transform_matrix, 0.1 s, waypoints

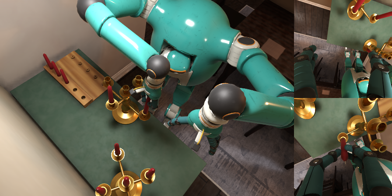R 401 11 315, -1 -3 -100, -55 -83 3, 6, tips 0 -12 145, 12 12 146, -12 12 146. L 489 208 442, 0 0 -100, 0 -100 0, 126, tips 0 75 145, 12 -74 147, -12 -74 147. Base. Camera 746 138 1014, -44 -17 -88, -52 85 10
right matrix: 0.833 -0.553 -0.011 0.401 -0.553 -0.832 -0.028 0.011 0.007 0.030 -1.000 0.315; gripper: 0.006; thumb: 0.000 -0.012 0.145; index: 0.012 0.012 0.146; middle: -0.012 0.012 0.146
left matrix: 1.000 0.002 0.001 0.489 0.002 -1.000 -0.001 0.208 0.001 0.001 -1.000 0.442; gripper: 0.126; thumb: 0.000 0.075 0.145; index: 0.012 -0.074 0.147; middle: -0.012 -0.074 0.147
base: 0.000 0.000 0.000

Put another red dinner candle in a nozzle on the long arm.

right matrix: 0.833 -0.552 -0.018 0.401 -0.553 -0.833 -0.026 0.012 -0.001 0.031 -1.000 0.304; gripper: 0.000; thumb: 0.000 -0.003 0.142; index: 0.012 0.005 0.143; middle: -0.012 0.004 0.143
left matrix: 1.000 0.001 0.000 0.490 0.001 -1.000 0.000 0.208 0.000 0.000 -1.000 0.441
